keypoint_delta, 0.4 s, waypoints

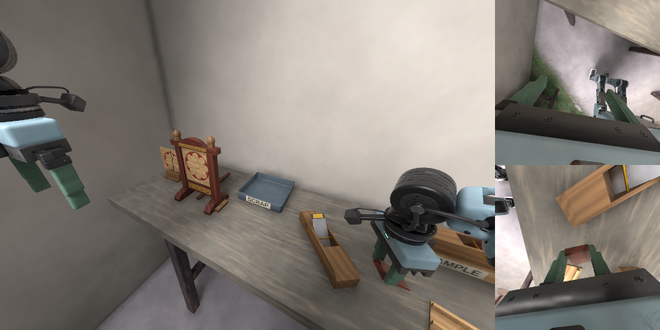R 306 370 225, 11 99 4, 17 -6 98, 41. L -322 166 229, 0 100 0, 93 0 -37, 110. Base. Camera 463, 0 45 89, 100 0 0

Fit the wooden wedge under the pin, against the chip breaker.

R477484552448500543492498502 L500500500500499499500499499 B500500500
